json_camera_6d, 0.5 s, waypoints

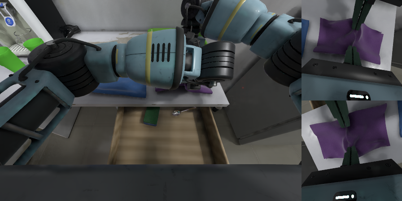R 144 -147 484, -1 76 65, -100 -4 4, 2. L 141 -82 438, 2 -2 100, 100 4 -2, 2. Base. Head 0 57. Camera 500, 0 -54 -84
{"right": {"position": [0.144, -0.147, 0.484], "rotation": [-0.054, 0.644, -0.763, -0.998, -0.042, 0.036], "gripper": 0.002}, "left": {"position": [0.141, -0.082, 0.438], "rotation": [0.040, -0.999, -0.025, 0.999, 0.041, -0.022], "gripper": 0.002}, "base": [0.000, 0.000, 0.000], "head": [-0.002, 1.001]}

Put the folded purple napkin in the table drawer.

{"right": {"position": [0.141, -0.140, 0.494], "rotation": [-0.048, 0.645, -0.763, -0.999, -0.036, 0.032], "gripper": 0.004}, "left": {"position": [0.139, -0.075, 0.448], "rotation": [0.038, -0.999, -0.023, 0.999, 0.039, -0.015], "gripper": 0.004}, "base": [0.000, 0.000, 0.000], "head": [-0.004, 0.999]}
